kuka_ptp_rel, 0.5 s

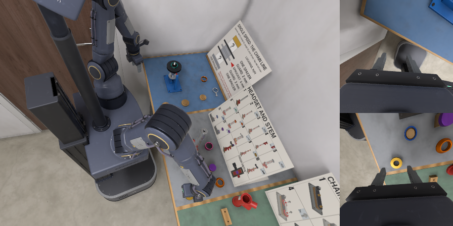R joints 12 15 -45 120 -2 33 55, 251 -463 72, 0 0 -100, 96 -29 0, 60. L joints -50 20 -85 142 14 21 147, 255 311 82, 8 1 -100, 20 -98 0, 56. Torso joints 550. Base. Camera 32 -515 995, 27 43 -86, 92 -39 9

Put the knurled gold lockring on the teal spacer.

R: PTP_REL {A1 1.82, A2 1.95, A3 1.09, A4 -0.14, A5 1.92, A6 -1.40, A7 -1.82}
L: PTP_REL {A1 14.22, A2 -3.54, A3 6.06, A4 2.83, A5 -1.09, A6 -6.08, A7 -6.98}
